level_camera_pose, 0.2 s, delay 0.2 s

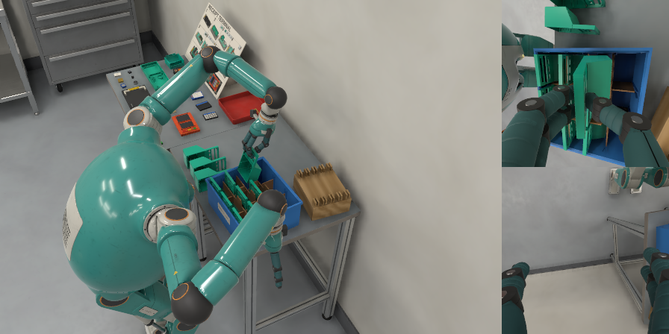R 52 1158 818, -1 100 0, -34 0 94, 126, tips 0 -75 146, 12 74 147, -12 74 147. L 10 1188 1289, -30 95 -5, 85 30 44, 0, tips 0 5 146, 12 -7 146, -12 -6 146. Base. Camera 2201, 0 70 72, 100 0 0
R513790454499600500466500594126t500500500i500500500m500500500 L502797572470595495585530544000t500500500i500500500m500500500 B500500500

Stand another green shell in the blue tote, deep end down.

L502801573472596491586529543000t500494497i500504499m500505498
